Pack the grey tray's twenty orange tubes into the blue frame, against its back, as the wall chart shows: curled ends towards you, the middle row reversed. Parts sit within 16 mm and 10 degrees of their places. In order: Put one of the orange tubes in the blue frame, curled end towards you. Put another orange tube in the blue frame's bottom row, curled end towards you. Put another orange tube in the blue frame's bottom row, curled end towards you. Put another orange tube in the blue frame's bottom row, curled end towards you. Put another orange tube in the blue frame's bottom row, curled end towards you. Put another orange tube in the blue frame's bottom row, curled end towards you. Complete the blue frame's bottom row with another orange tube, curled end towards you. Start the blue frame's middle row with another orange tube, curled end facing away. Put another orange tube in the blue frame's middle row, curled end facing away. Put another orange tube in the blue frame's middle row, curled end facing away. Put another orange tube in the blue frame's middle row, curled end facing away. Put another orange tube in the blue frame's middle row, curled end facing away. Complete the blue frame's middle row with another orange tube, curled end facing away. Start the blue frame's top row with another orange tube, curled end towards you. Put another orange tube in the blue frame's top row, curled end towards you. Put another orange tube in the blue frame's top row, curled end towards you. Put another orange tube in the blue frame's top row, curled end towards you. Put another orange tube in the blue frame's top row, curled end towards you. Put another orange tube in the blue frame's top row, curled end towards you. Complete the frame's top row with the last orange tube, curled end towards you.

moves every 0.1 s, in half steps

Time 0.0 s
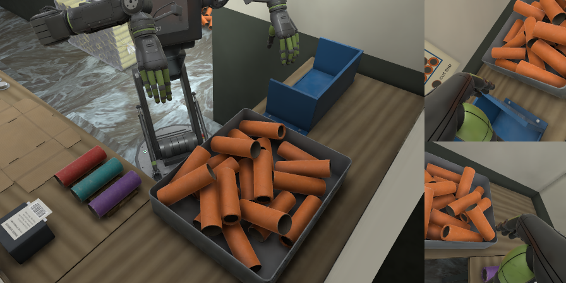C546 R466642444499600500536501407096t515488623i521606624m504606625r487607622l472604602e383615478 L558654509500600499464501593096t515512623i521394624m504394625r487393622l472396602e574600605

R498498501t500501500i500499500m500499500r500499500l500499500 L498498501
R503498505506500493500t500511501i500489501m500488500r500488500l500491504 L482508503500504506500
R512498510513500483500t500512503i500494502m500496500r500494500l500496502 L459522507502508515500
R523494513523502469500t500507501i500494501m500496500l500499501 L436536515506512522500
R531486515533504457500t500503500i500499500m500499500r500497500l500497502 L422548526508516529500
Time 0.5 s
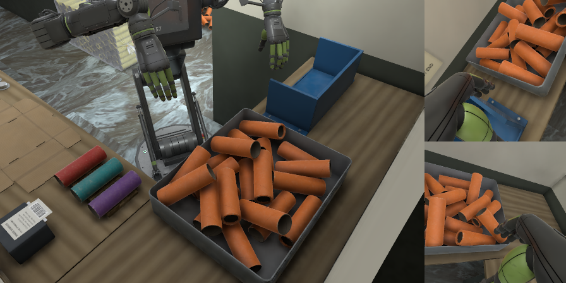C546 R471642446516598514536507407085t515499625i521597626m504600625r487600622l472600604e383617478 L548661512488599503472494596096t515512623i521394624m504394625r487393622l472396602e575602604

R535472516542508447500t501519501i500489501m500493500 L421556536511516534500
R538454513546512438500t500500499i500498499m500495500l500498501 L427560546513516535500
R536434504548518432500t500510500i500496500l501499500 L437560553514516531500
R529418492549522431500t501521498i500489500m500493500r500499500 L451560557515514529500
R515406477549524429500t500494499i500502499m500499500 L467558557514510525500
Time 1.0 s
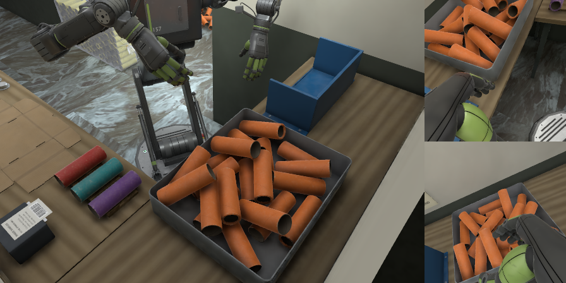C546 R483624448570558543532528410056t516518625i521586626m504591625r488595622l473593608e380626477 L530677525461590519490475596096t515512623i521394624m504394625r487393622l472396602e579615607

R502394463550528427500i500505499m500501500l499502499 L479558559513510520500
R484386446550532427500 L490558557512510518500
R465384432550534427500 L496558557512508516500
R447390423547536428500 L501558556511508511500e480616548
R431396414545538429500 L504560553510508509500e472598548
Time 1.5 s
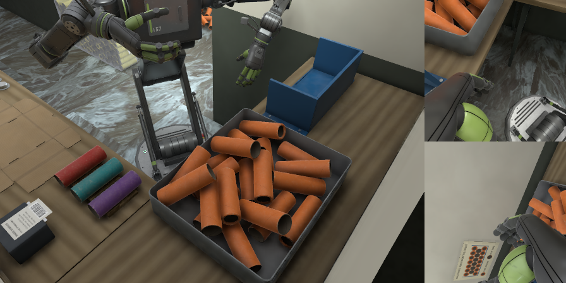C546 R476591429595481524530548418079t515500624i521594625m504594625r488595622l473592608e375633478 L528694541450581532502465594096t515512623i521394624m504394625r487393622l472396602e578644620

R411406409542538433500 L508562552509506507500e466578549
R399420407539536434500e474496509 L509562548507506506500
R386432410539536436500 L510562546507506504500
R379444412538536438500 L512564545505504504500
R377460420535534441500 L511562543505502504500
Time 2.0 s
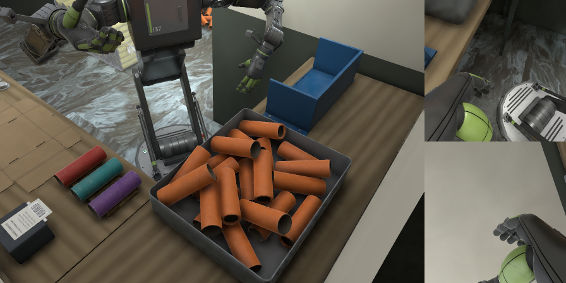C546 R446570401567430477535558427079t515500624i521594625m504594625r488595622l473592608e368632481 L531712554447575538508459591096t515512623i521394624m504394625r487393622l472396602e568659631

R376474430532532445500e476496512 L510560540506502502500
R376486438531530448500e488512505 L508560540504502499500
R373498442531530448500e499526498 L506564539504502499500
R366508446532532447500e507530496 L506566539504502499500e489508509
R358520450532534445500e512534495 L505570541504502499500e484512512
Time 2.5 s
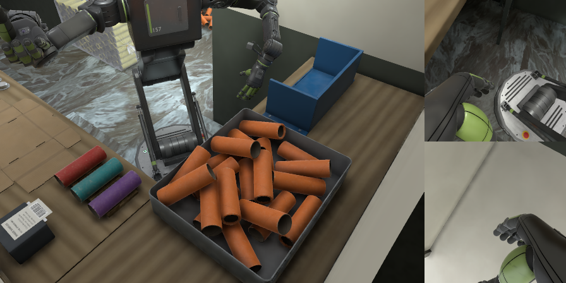C546 R409568383517420442543559432079t515500624i521594625m504594625r488595622l473592608e365635483 L534730564447573543510455589096t515512623i521394624m504394625r487393622l472396602e563663637

R352532456533536443500e514530494 L503576542506502500500
R353546467533538441500e512524495 L501578542507500498500
R353558477533538441500 L500582544507500496500
R358570489533538441500 L496586543507500496500
R363580501535538441500 L494590542508500494500
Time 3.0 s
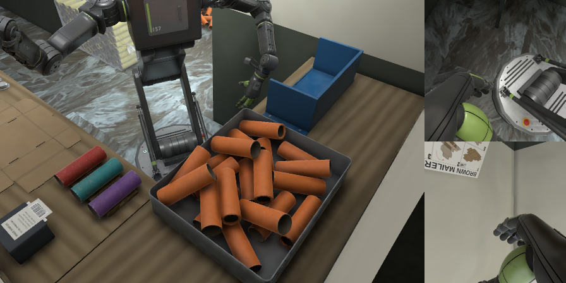C546 R367584376456449426550554433079t515500624i521594625m504594625r488595622l473592608e367642482 L533753576448570549510448585096t515512623i521394624m504394625r487393622l472396602e557670639

R370592513536540439500e488504507 L494594544508500492500
R378598526536540439500e473494513 L492594543511500491500
R389604540536540439500e457482521 L490598543511500491500
R403606550536540439500e449472527 L491600541511500489500
R416612564539542436500e448466531 L492604543514500485500
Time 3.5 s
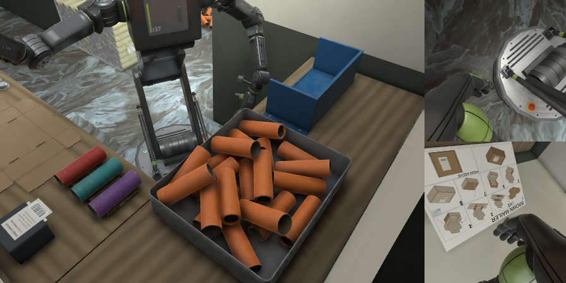C546 R335615386418510444553549430079t515500624i521594625m504594625r488595622l473592608e358639487 L531781588454568557505438578096t515512623i521394624m504394625r487393622l472396602e549683637

R431616576541544435500e461478528 L492608542516500482500
R450614590544542433500 L494610542515500477500
R469612597546542432500 L499612539515500475500
R489600605548540432500 L504610538514500471500
R508586612549538431500 L507606535514500466500
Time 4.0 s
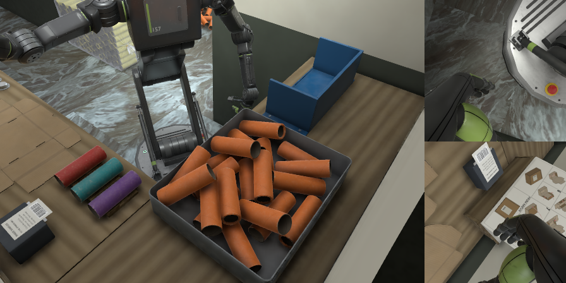C546 R325648414432573495554546429079t515500624i521594625m504594625r488595622l473592608e349637493 L531811599469567567489427568096t515512623i521394624m504394625r487393622l472396602e536698627

R523568617551536429500 L510600530512500464500
R533548613550532433500 L512588522508498465500
R535524591542522445500e477490523 L508566515502498471500
R532508569533516455500e469474531 L504548507498500479500
R529500560527512462500e467466536 L501538502497500482500e482510474
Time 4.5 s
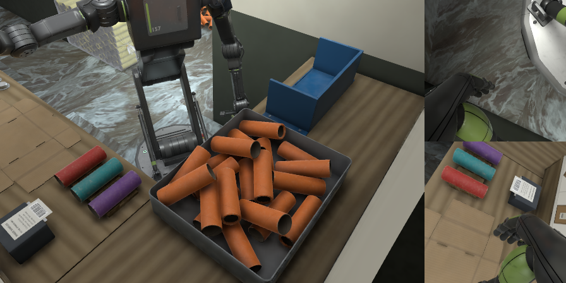C546 R334658441479589540560544433079t515500624i521594625m504594625r488595622l473592608e343636500 L533831604485570570470429564096t515512623i521394624m504394625r487393622l472396602e524709611

R525496553524508467500e472466534 L498532499496500484500e473516461
R519494543520508472500e482470526 L496524499495500488500
R512494522511504482500 L494512498
hold
hold
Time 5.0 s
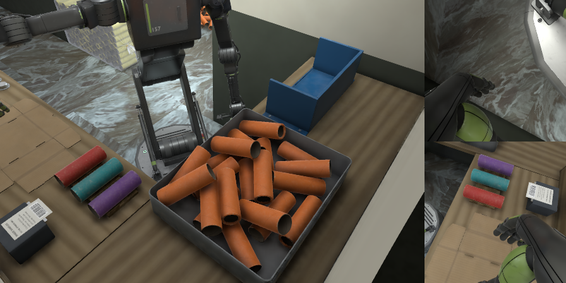C546 R337657449495586551565542436079t515500624i521594625m504594625r488595622l473592608e338630505 L532835603490572568465433566096t515512623i521394624m504394625r487393622l472396602e520711604

hold
hold
hold
R504496499
hold
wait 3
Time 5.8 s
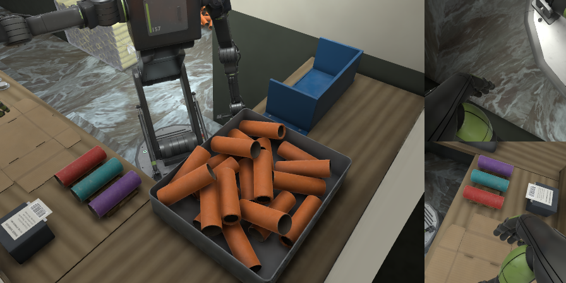C546 R337657448495586551565542436079t515500624i521594625m504594625r488595622l473592608e338630505 L532835603490572568465433565096t515512623i521394624m504394625r487393622l472396602e520711605

R502498501498500499500
R504498499496500499500
R509498496495498496500
R512498495493496494500
R514498494492494492500
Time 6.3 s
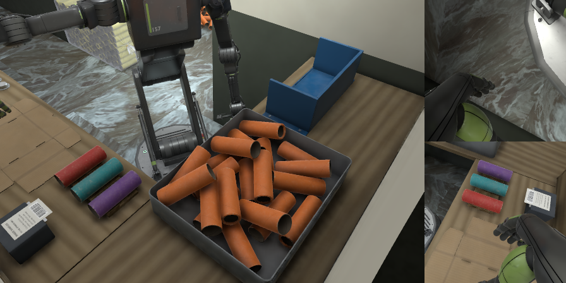C546 R339657447497588547567536436079t515500624i521594625m504594625r488595622l473592608e338631506 L532835603490572568465433565096t515512623i521394624m504394625r487393622l472396602e520711605

R517498490488494490500
R522496489487492488500
R526494489485492486500e495498511
R528494489484492483500e490496512
R532492488481492480500e489500516
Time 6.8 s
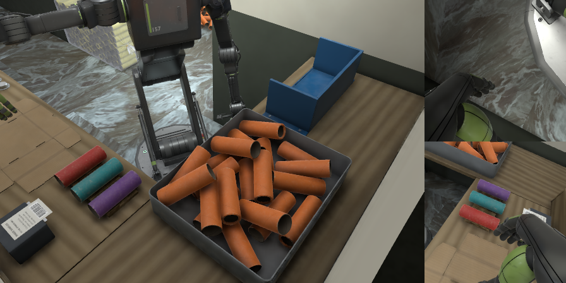C546 R346657444507593535576518438079t515500624i521594625m504594625r488595622l473592608e336631508 L532835603490572568465433565096t515512623i521394624m504394625r487393622l472396602e520711605

R537490487479492478500e489502516
R539486488480492476500
R543484489478492473500
R544480490477494471500
R546474492478496469500
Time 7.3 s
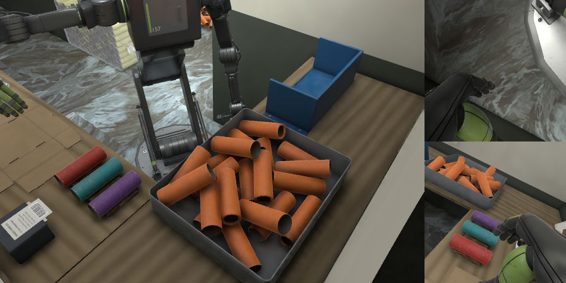C546 R358653440529594517581486443079t515500624i521594625m504594625r488595622l473592608e333632513 L532835603490572568465433565096t515512623i521394624m504394625r487393622l472396602e520711605

R546470492479498465500
R546466492480500461500
R543462493480502459500
R539458494483506458500
R533454495483510456500
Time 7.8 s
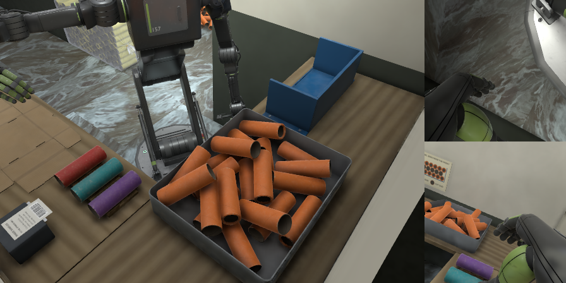C546 R370642437562578500566447447079t515500624i521594625m504594625r488595622l473592608e330633519 L532835603490572568465433565096t515512623i521394624m504394625r487393622l472396602e520711605

R527452493486512454500
R519450493491516452500
R507452490495520451500e487508530 Le501500498
R496456486499524450500
R486458482505528445500
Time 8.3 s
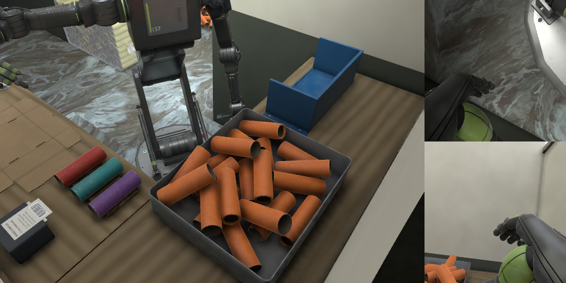C546 R373629433588543481525423442079t515500624i521594625m504594625r488595622l473592608e326634527 L532835603490572568465433566096t515512623i521394624m504394625r487393622l472396602e520711605

R474474480512530449500
R467484478516532450500
R458496478522534450500
R453512474530536452500
R450530471535538456500
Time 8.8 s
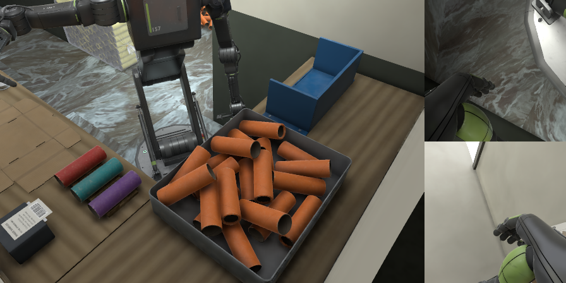C546 R362627426589508456470438427079t515500624i521594625m504594625r488595622l473592608e324636537 L532835603490572568465433566096t515512623i521394624m504394625r487393622l472396602e520711605

R448546469539540463500
R450560465543540473500e497502520
R453570460547540488500e498500506
R458574457546536505500e500502492
R466566457545528519500e503504480
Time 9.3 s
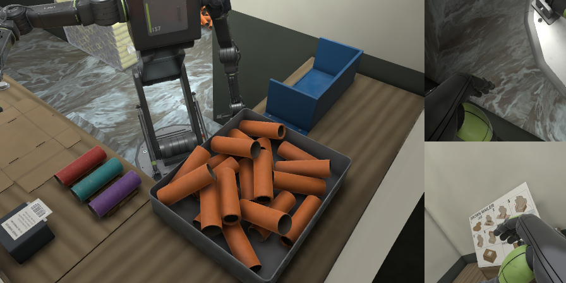C546 R348646415570522432437474427079t515500624i521594625m504594625r488595622l473592608e323637540 L532835603490572568465433565096t515512623i521394624m504394625r487393622l472396602e520711605

R469556462543518531500e506504471
R470546467542510541500e508500465
R474542476541502545500e511500461
R479538486541494545500e511496460
R485534494542486543500e512490458
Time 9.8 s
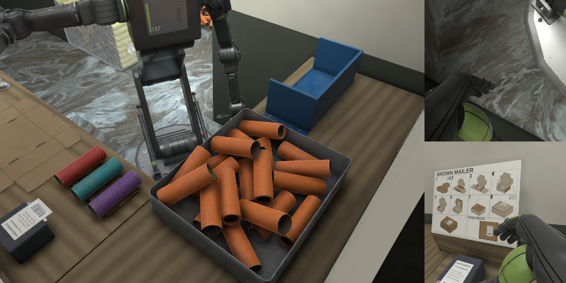C546 R339660409550569448444480419079t515500624i521594625m504594625r488595622l473592608e325637531 L532835603490572568465433566096t515512623i521394624m504394625r487393622l472396602e520711604

R493530504542478541500e514488458
R498524516541470539500
R504520524538466536500
R506516529535462531500
R507510533534458526500
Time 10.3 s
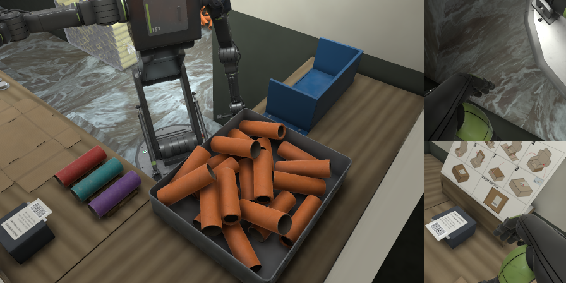C546 R338667416532594491476499403079t515500624i521594625m504594625r488595622l473592608e329634520 L532835603490572568465433565096t515512623i521394624m504394625r487393622l472396602e520711605

R508504538531456523500
R509498542529454521500
R508494544527456516500e515478475
R507490543526456511500e514474479 Le499500498
R505486543523458506500e514478479
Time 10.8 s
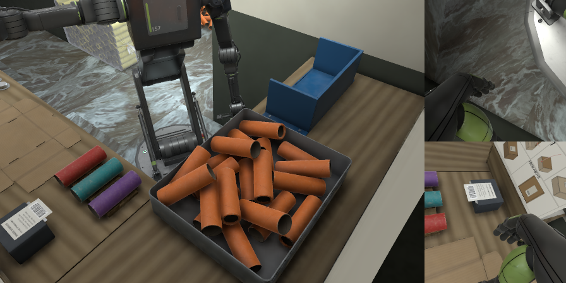C546 R339667429513596526517524404079t515500624i521594625m504594625r488595622l473592608e333629514 L532835603490572568465433566096t515512623i521394624m504394625r487393622l472396602e520711604

R502484544522460504500e513484483
R502482544520462502500e513484485
R501482540516464500500e510484486
R502482536515466498500e511486491
R500482535514470496500e509488490
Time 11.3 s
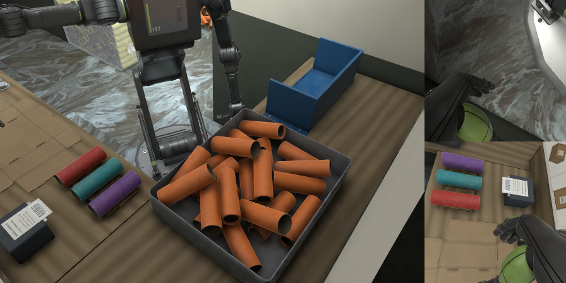C546 R338662441501590544547538420079t515500624i521594625m504594625r488595622l473592608e335625510 L532835603490572568465433565096t515512623i521394624m504394625r487393622l472396602e520711605

R500480531512474495500e509488490
R501482527509478496500e506490493
R502484523507480496500
R501486519505484497500
R500490515505488497500
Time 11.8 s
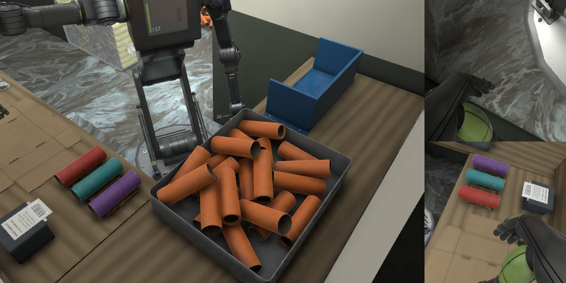C546 R337658448496587549562541433079t515500624i521594625m504594625r488595622l473592608e337623509 L532835603490572568465433565096t515512623i521394624m504394625r487393622l472396602e520711605

R502492509505492497500
R503494505
hold
hold
hold
B501500503
